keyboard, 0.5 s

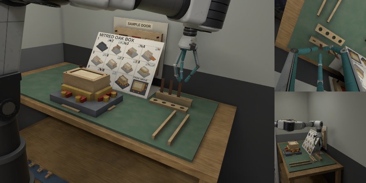R 239 318 950, 0 100 0, -88 0 48, 20, tips 0 -17 199, 14 8 199, -15 8 200. Base. Camera 456, 3 39 92, 100 -8 0

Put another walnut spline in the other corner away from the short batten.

> f14 w1
